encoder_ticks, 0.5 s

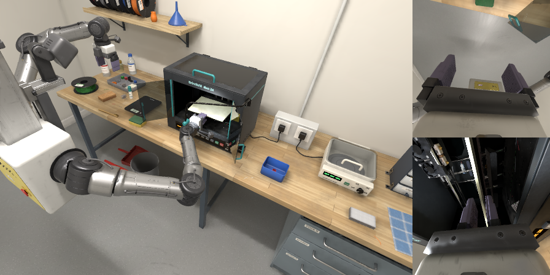R joints 59 53 -64 100 -13 -39 -5, 692 -306 170, 100 6 -1, -1 0 -100, 20. L joints 130 27 -97 85 125 -104 60, 487 122 427, 0 0 -100, 0 -100 0, 94. Torso joints 223. Base. Camera -178 -821 897, 66 37 -65, 52 -85 5
2718,2649,1315,3188,1895,1603,1988,20,3530,2357,940,3011,3469,861,2726,94,223,0,0,2048

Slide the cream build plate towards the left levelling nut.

2719,2648,1314,3185,1894,1603,1987,0,3530,2357,940,3010,3469,861,2726,94,223,0,0,2048
